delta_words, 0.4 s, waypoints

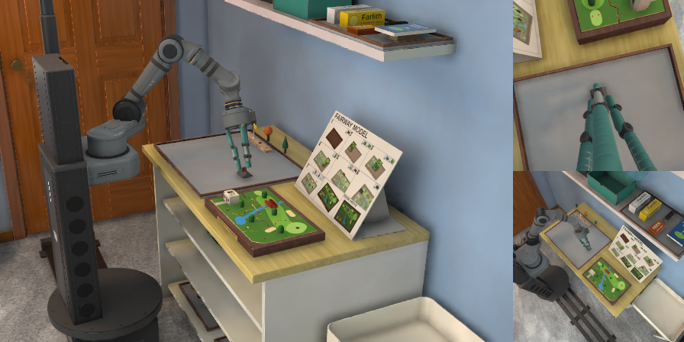R -39 918 2206, 19 89 -41, -59 -23 -78, 30. Base. Camera 975, 0 39 92, 100 0 0

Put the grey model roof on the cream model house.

R down 8 away 1 tipaway 0 B500500500
